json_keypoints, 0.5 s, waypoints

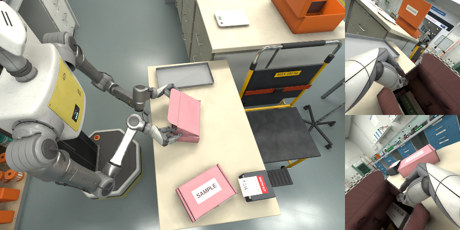R 559 -94 850, 92 20 -33, 22 -98 1, 0, tips 17 39 134, 19 55 135, 7 48 67, -11 46 60. L 599 123 848, 79 -52 -33, -55 -83 0, 0, tips 17 -42 134, 18 -57 136, 7 -49 68, -11 -47 60. Base. Camera 482 -462 1728, 5 48 -88, 99 -11 0
{"right": {"points": [448.6, -118.1, 890.1, 557.1, -84.2, 850.4, 561.4, -103.7, 850.6], "thumb": [16.7, 39.4, 133.8], "index": [19.3, 55.4, 135.3], "middle": [7.0, 48.3, 67.5], "ring": [-10.7, 46.1, 60.4]}, "left": {"points": [504.5, 185.5, 888.3, 593.3, 114.6, 848.3, 604.3, 131.3, 848.3], "thumb": [17.1, -41.7, 134.0], "index": [17.6, -57.1, 135.6], "middle": [7.0, -49.0, 67.8], "ring": [-10.8, -46.9, 60.2]}, "base": [0.0, 0.0, 0.000]}

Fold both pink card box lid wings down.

{"right": {"points": [449.4, -120.2, 888.2, 556.8, -84.6, 847.0, 561.4, -104.1, 847.1], "thumb": [23.4, 57.0, 127.8], "index": [20.3, 40.4, 129.3], "middle": [7.0, 48.1, 67.6], "ring": [-10.6, 45.9, 60.8]}, "left": {"points": [504.7, 185.8, 888.2, 593.4, 114.8, 848.1, 604.4, 131.4, 848.1], "thumb": [24.1, -58.7, 128.0], "index": [20.6, -41.2, 128.6], "ring": [-10.7, -47.0, 60.2]}}
